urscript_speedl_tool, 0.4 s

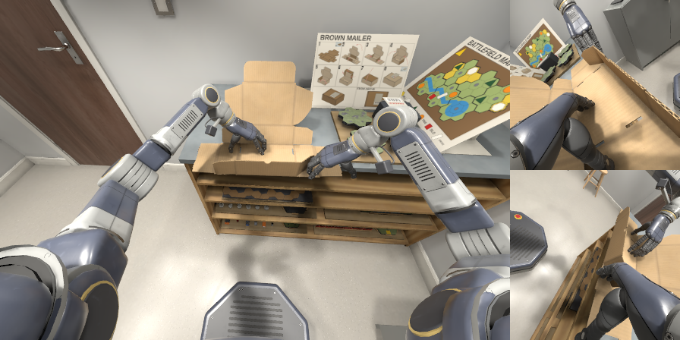R 247 482 359, 22 97 5, -96 21 18, 96, tips 15 -19 119, 21 110 122, 4 110 123, -13 111 120, -27 108 100. L -31 503 491, 2 100 1, -100 2 5, 96, tips 15 13 122, 21 -105 124, 4 -107 123, -13 -110 120, -28 -107 100. Base. Head 3 51. Camera 1367, 0 78 62, 100 0 0

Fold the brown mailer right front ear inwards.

speedl(in_tool([-0.098, 0.102, -0.012, -0.01, 0.09, -0.21]), a=5) # right
rq_move(0) # right
set_thumb([0.000, 0.005, 0.000]) # right
set_index([0.000, 0.007, -0.003]) # right
set_middle([-0.002, 0.001, -0.001]) # right
set_ring([0.000, 0.000, 0.000]) # right
set_little([0.000, 0.000, 0.000]) # right
speedl(in_tool([0.000, 0.000, 0.000, 0.00, 0.00, 0.00]), a=5) # left
rq_move(0) # left
set_thumb([0.000, 0.000, 0.000]) # left
set_index([0.000, 0.000, 0.000]) # left
set_middle([0.000, 0.000, 0.000]) # left
set_ring([0.000, 0.000, 0.000]) # left
set_little([0.000, 0.000, 0.000]) # left
set_base([0.000, 0.000, 0.000])
set_head([0.00, 0.00])
